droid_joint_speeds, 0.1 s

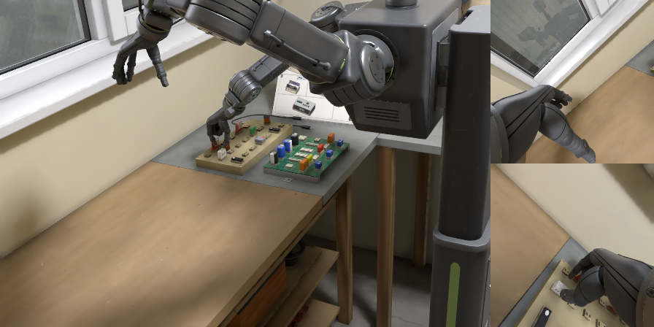R joints 80 30 -110 83 43 -49 80, 614 -129 84, 0 0 -100, 100 -1 0, 12, tips 13 22 105, 13 56 106, 5 36 63, -8 34 55, -18 33 50. L joints -21 127 33 116 95 -55 51, 502 267 416, 0 0 -100, -100 0 0, 81, tips 13 10 103, 18 -89 104, 3 -90 105, -11 -90 102, -24 -88 86. Torso joints 789. Base. Camera -308 1170 796, 49 -75 -44, -86 -51 -9

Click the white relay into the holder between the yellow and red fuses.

[-0.05, -0.03, -0.01, -0.05, -0.04, 0.04, 0.02, 0.85, 0.000, 0.000, 0.000, 0.000, 0.000, 0.000, 0.000, 0.000, 0.000, 0.000, 0.000, 0.000, 0.000, 0.000, 0.000, 0.00, 0.00, 0.00, 0.00, 0.00, 0.00, 0.00, 0.00, 0.000, 0.000, 0.000, 0.000, 0.000, 0.000, 0.000, 0.000, 0.000, 0.000, 0.000, 0.000, 0.000, 0.000, 0.000, 0.000, 0.000, 0.000, 0.00]
